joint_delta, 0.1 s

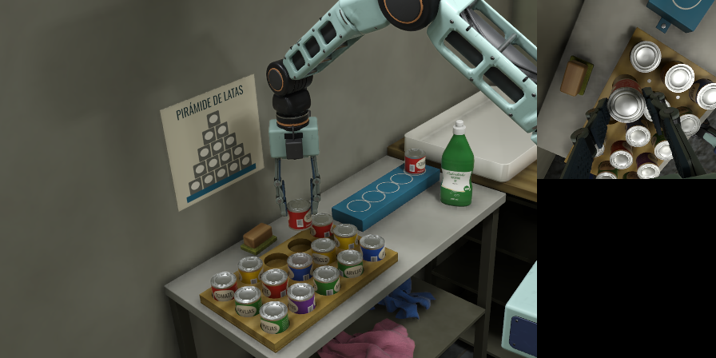R joints -9 44 -17 85 15 52 39, 598 -26 123, 1 1 -100, -80 -60 -1, 49. Torso joints 329. Camera -126 871 795, 59 -66 -47, -78 -62 -9

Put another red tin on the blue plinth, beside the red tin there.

R524472486491495541497492
